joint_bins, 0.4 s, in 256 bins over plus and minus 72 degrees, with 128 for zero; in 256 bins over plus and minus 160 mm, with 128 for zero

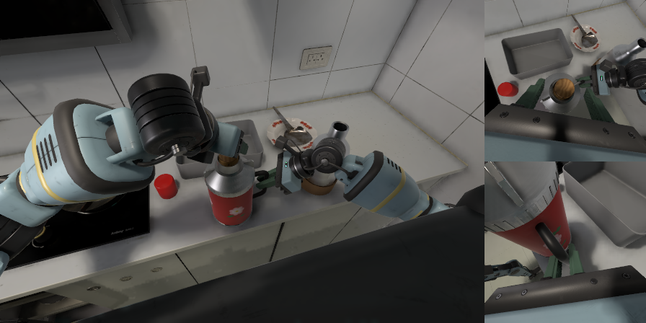R joints 35 46 -33 111 -109 60 -29, 455 -171 101, 31 64 -71, 90 -43 0, 14. L joints 84 11 -65 115 -134 94 52, 440 -70 299, 50 -38 -78, -60 -80 1, 76. Torso joints 490. Base. Head -16 49. Camera 125 -21 610, 63 -18 -76, -27 -96 0

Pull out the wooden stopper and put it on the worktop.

128 128 128 128 128 128 128 0 125 127 124 122 124 122 126 85 128 128 128 128 128 128
